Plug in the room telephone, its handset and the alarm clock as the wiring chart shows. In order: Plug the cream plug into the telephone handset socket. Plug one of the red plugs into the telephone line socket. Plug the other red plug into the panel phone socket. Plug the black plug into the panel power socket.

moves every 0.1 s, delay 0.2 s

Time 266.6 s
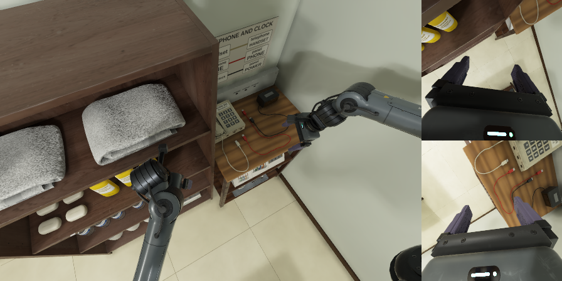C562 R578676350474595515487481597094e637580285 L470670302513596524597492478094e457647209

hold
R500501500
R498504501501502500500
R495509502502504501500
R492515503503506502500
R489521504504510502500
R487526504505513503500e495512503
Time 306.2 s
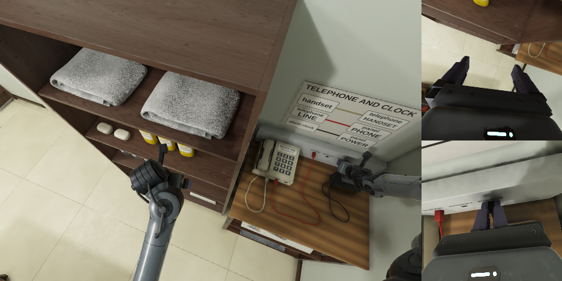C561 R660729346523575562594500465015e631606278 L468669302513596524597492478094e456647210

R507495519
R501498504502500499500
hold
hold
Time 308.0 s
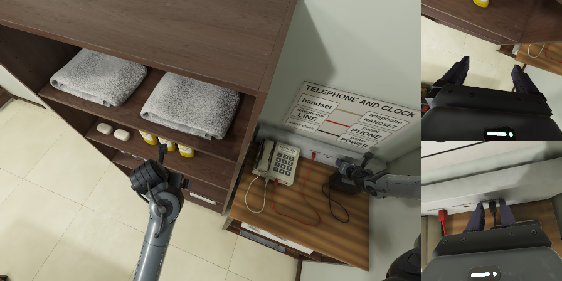C561 R659725345524574563594500465042e634602278 L469669303513596524597492478094e456647210

R461486492
R454491495
R456493495
R462494496
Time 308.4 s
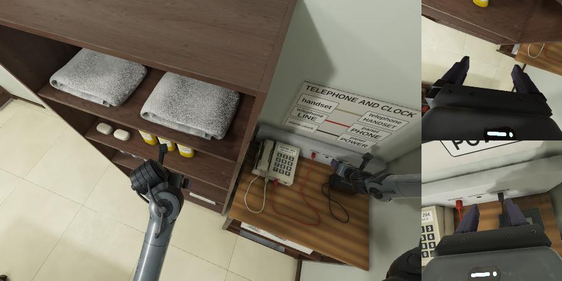C561 R648717339524574563594500465060e638590278 L469669303513596524597492478094e455647210

R469495498
R477497499
R486498499
R493499499
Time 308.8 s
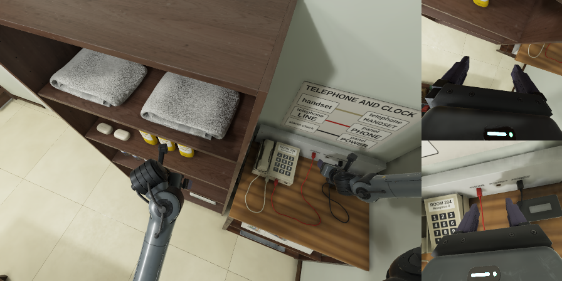C561 R631714337524574563594500465060e638589279 L469669303513596524597492478094e455647210

hold
hold
hold
hold
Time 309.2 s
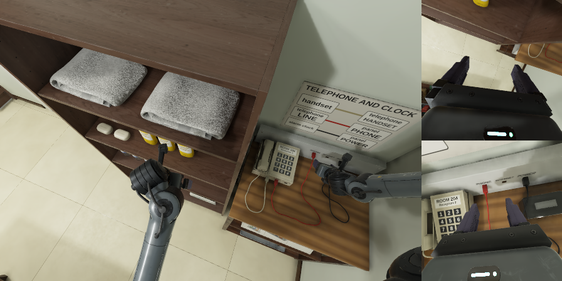C561 R627713337524574563594500465060e638589279 L469669303513596524597492478094e455647210

hold
hold
hold
hold
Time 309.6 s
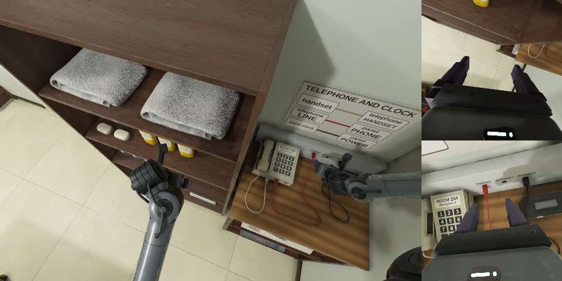C561 R627713337524574563594500465060e638589279 L469669303513596524597492478094e455647210

hold
hold
hold
hold
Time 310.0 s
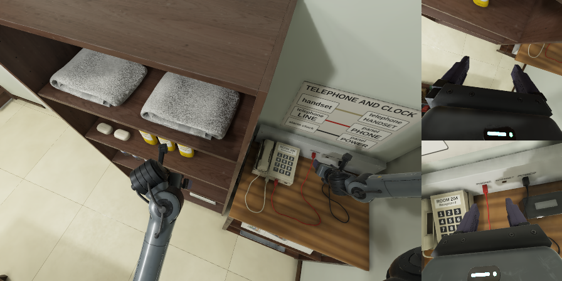C561 R627713337524574563594500465060e638589279 L469669303513596524597492478094e455647210

done
